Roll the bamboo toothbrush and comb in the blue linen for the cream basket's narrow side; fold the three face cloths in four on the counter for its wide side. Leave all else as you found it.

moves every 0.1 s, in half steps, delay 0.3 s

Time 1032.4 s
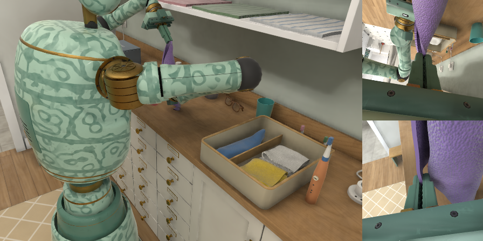C530 R487628521456543579587500549002e550569428 L496574529543567440581500558003e415573590

hold
hold
hold
hold
R503498490497500497500 L498500499498494508500
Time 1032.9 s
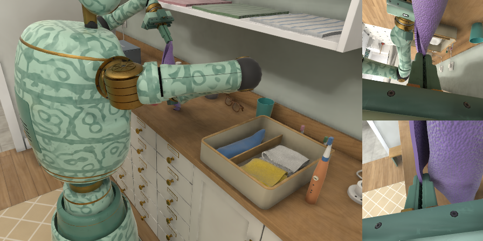C530 R487628521456543579587500549003e550569428 L496574529543567440581500558003e415573590

R508496482493500496500 L496500499493486515500
R511496478493500496500 L495500496493484517500
R511496478493498496500 L495498496494484517500
R511494478491498495500 L496498499494482519500
R511494478491500495500 L496500499492482518500
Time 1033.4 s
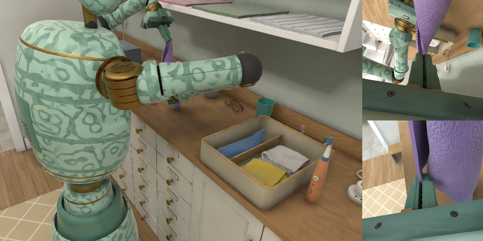C530 R488627518457546578587499549003e550566427 L495573529542568440577508563003e415572590

R511494480491500495500 L494500498493482517500
R512494481491498495500 L494498498494482517500
R511492478491498495500 L496500499494480519500
R511490478491500495500 L497500497494480519500
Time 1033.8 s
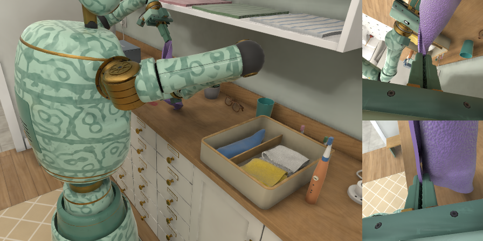C530 R491625513458553574587499549003e548555424 L495573529541571443564522573003e415567589

R513490479492500493500 L495500496492480518500
R513490479492498493500 L494500498491478520500
R511490478489498494500 L494502498493476521500
R514488477489498494500 L496502499493476521500
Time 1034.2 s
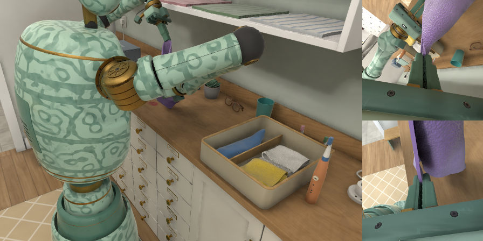C530 R494622509460559570587499550003e546546422 L494572529539574445548534580003e415564589

R514488477490498493500 L494500498494476519500
R514488477490498493500 L494500498493476521500
R513488479489500494500 L494502498493474521500
R513486479489500494500 L496504499493474521500
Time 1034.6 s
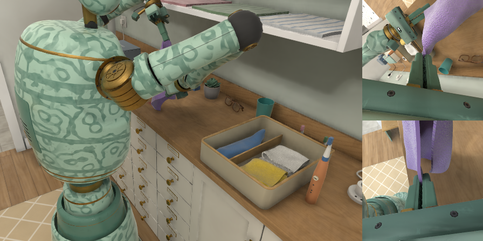C530 R497619504462566565586498551003e542537419 L493572529537577448527545585003e414560588

R513486479490498493500 L494504498493474521500
R513486479490498493500 L494504498493472521500
R513486479489498494500 L494504498493470521500
R515484480488498492500e476468477 L495504496493470521500
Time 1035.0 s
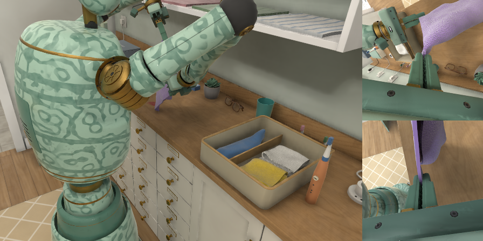C530 R500616499465572560585498552003e536528416 L492572528534580451502552586003e414556588

R515484480488498492500e478474476 L495506496493470521500
R515486480488500492500e478478476 L494508498494470519500
R512486481489500494500e480480477 L494508498494470519500
R512484483490498493500e480480479 L494508498493470521500
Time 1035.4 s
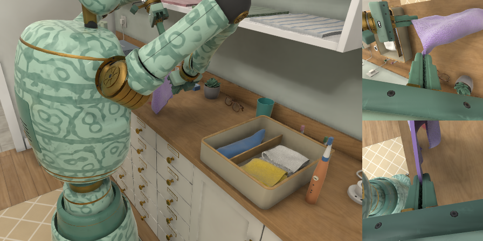C530 R504612495468579553585498553003e531521412 L491573528532583454474554580003e414552586

R512484483488498492500e481482481 L494510498496470520500
R512484483487498494500 L494512498496470520500
R513484485489498494500 L494510498496470518500
R511484485490498493500e483486486 L494510498496468518500
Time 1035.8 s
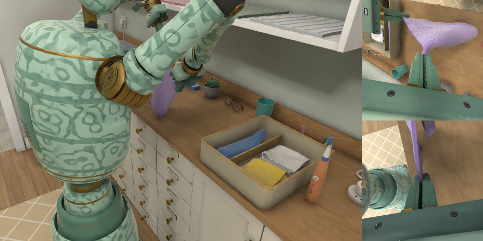C530 R506609491472584547584498554003e528519409 L490574528530585457452552571003e413549586

R511486487490500493500e485488487 L494512498496468518500
R510486489490500493500e487490489 L494512498494470517500
R510486489489498494500e488492492 L496514499495472515500
R507486490489498494500e490492493 L496514499497470516500
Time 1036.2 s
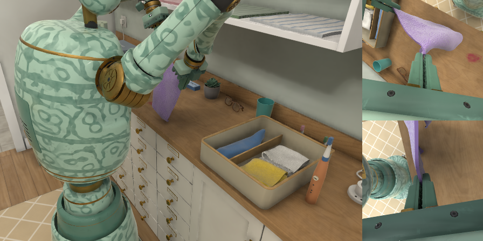C530 R510604487476589539584498555003e525515406 L489577527527588462428545553003e413544584

R507486490489498494500e491492495 L494514498497470516500
R509488490490500493500e491492495 L494512498498472514500
R507488492492500493500e490494497 L494514498498472514500
R506488494491498495500e492494498 L496514499498472514500
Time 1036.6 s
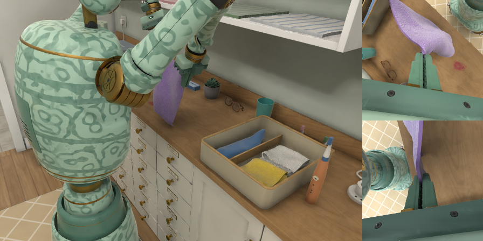C530 R512601485480593532583499556003e523514405 L488579527525590465413537534003e413541583

R506488494491498495500e496496501 L496512499498474512500
R506490496491498495500e496496501 L496512499498474512500
R504488495491498495500e496496501 L494514498498474512500
R506488496491498495500e496498501 L495514496497476510500
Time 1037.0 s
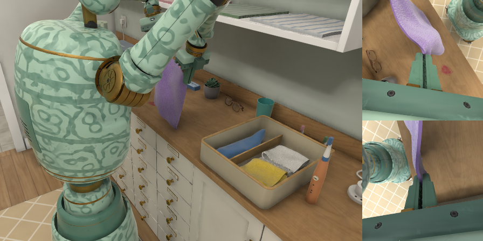C530 R514598484484595525583499556003e522513405 L487582527522592469405528514003e413538581

R503490497491500495500e495496503 L497512497499476510500
R503490497491500495500e497496503 L496514499499476510500
R503490497493498496500e497496503 L496512499499476510500
R503490499493498496500e497498503 L494512498499476510500
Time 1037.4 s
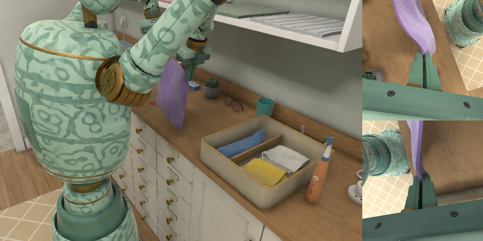C530 R515595483488597519582500557003e521513406 L486584527520594471402520495003e414536580

R503490499491500495500e496498505 L496514499499476510500
R503490499493500496500e496498505 L496512499499478508500
R500496500497500497500e497496501 L496508499501488504500
L498504499499496502500
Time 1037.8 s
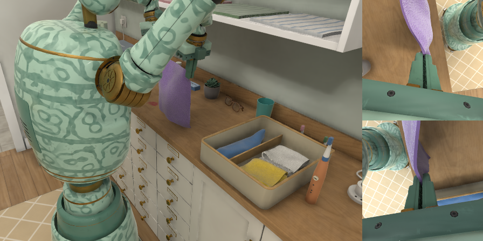C530 R516592483491599513582500557003e521512408 L486587526518595474403512477003e414534578

hold
R500502500 L500502500
hold
hold
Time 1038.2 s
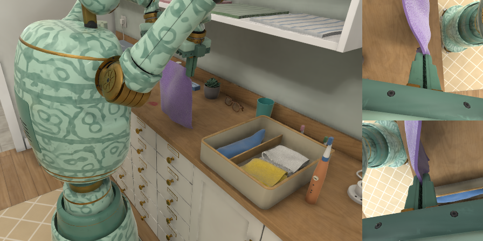C530 R516591483493599511582500557003e521512408 L485588527517595475405510472003e414533578

hold
hold
hold
hold
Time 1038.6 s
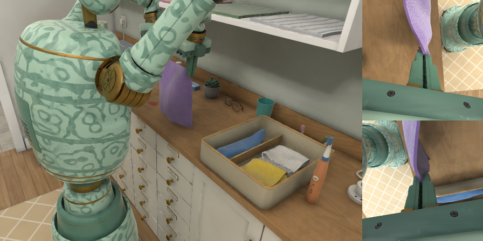C530 R516591483492599512582500557003e521512408 L485588526517595475405510472003e414533578

hold
hold
hold
hold
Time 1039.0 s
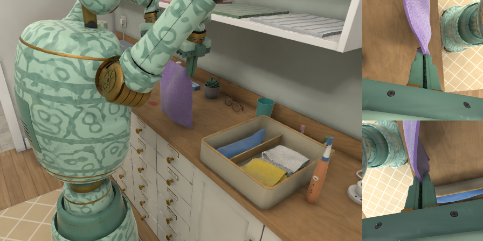C530 R516591483492599512582500557003e521512408 L485588526517595475404510472003e414533578

hold
hold
hold
hold
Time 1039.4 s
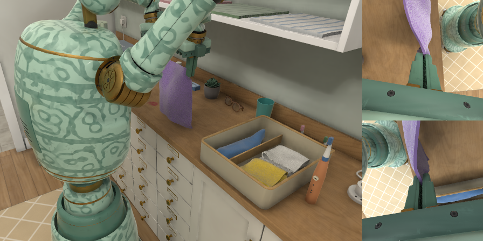C530 R516591483492599512582500557003e521512408 L485588527517595475404510472003e414533578

hold
hold
R485502487e503504484 L484502491
R473502474e509510473 L468500481
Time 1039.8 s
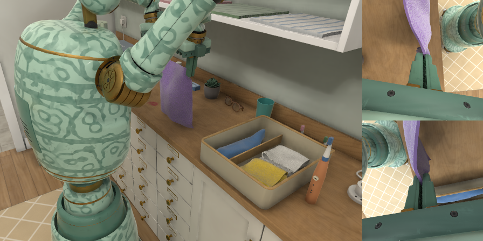C530 R516591483492599512582500557003e521512408 L485588527517595475404510472003e414533578

R469502471e511514472 L466498476
R472504476e512514476 L469500479
R479504481e510514482 L475502486
R484504484e507510485 L480502489
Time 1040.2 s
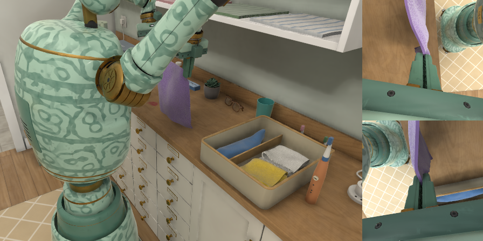C530 R512591479493599512582499557003e523514404 L481587523518595475405510472003e411532578

R487504489e507510492 L486502491
R494508494e509512497 L492506493
R500520500e518518504 L500518500
R505532504e527524509 L505532504
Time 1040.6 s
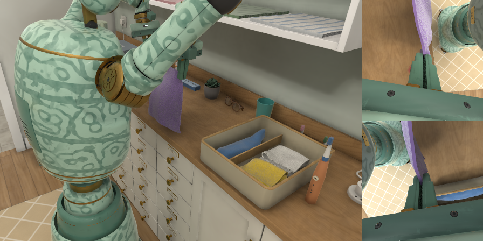C530 R508591476493599512582499557003e525516401 L476587521518595475405510472003e409531578

R508536507e530530512 L508536507
R512532508e528530511 L512532508
R519526512e526530511 L517526512
R526520517e521526513 L524520516
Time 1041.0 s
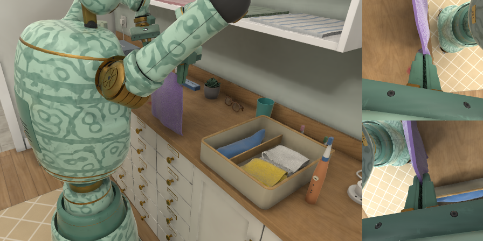C530 R509597476492599511582500557003e531522403 L477592521517595475404510472003e411533579

R529520520e516520516 L531520522
R532520523 L532520525
R531522522 L531524522
R527526519 L527528519
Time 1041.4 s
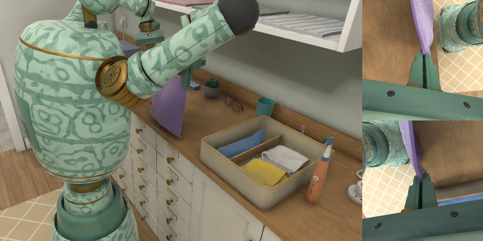C530 R514602480492599511582500557003e536528406 L482597525517595474404510472003e414536580

R527530519 L527530519
R527532519 L525532519
R525534519 L525534519
R527534519 L527534519
